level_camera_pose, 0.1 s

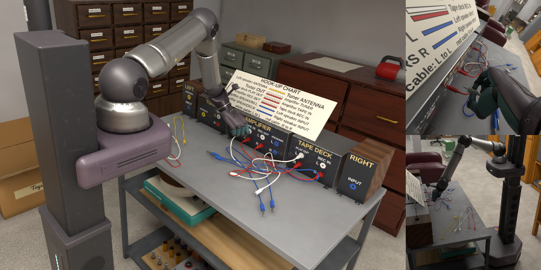R 195 626 1217, 19 97 18, 69 0 -72, 0, tips 18 35 105, 19 56 108, 7 45 63, -10 43 56, -22 42 51. Base. Camera 697, 3 46 89, 100 -6 0
R549657554519597518569500428000t500500500i500500500m500500500r500500500l500500500 B500500500

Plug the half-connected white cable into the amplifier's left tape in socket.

R550658555518597518569500427000t501508496i501493495l501499501
